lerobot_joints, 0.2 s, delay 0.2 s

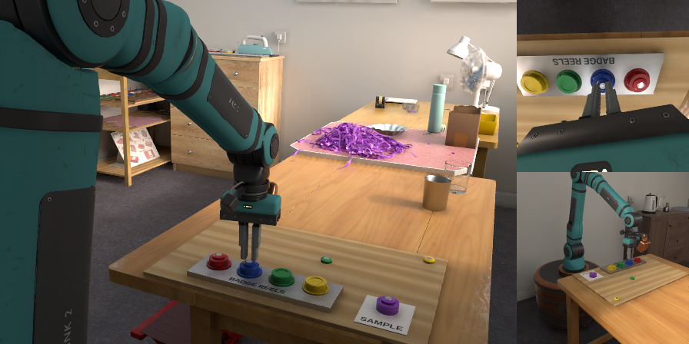R joints 8 5 115 0 60 -8, 653 -80 65, 0 0 -100, 0 100 0, 10. Camera -244 -292 508, 94 21 -29, 22 -97 3
{"j1.pos": 7.7, "j2.pos": 5.2, "j3.pos": 115.1, "j4.pos": -0.1, "j5.pos": 59.7, "j6.pos": -7.7, "grip.pos": 9}

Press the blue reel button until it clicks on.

{"j1.pos": 7.7, "j2.pos": 5.7, "j3.pos": 115.9, "j4.pos": -0.1, "j5.pos": 58.4, "j6.pos": -7.7, "grip.pos": 0}
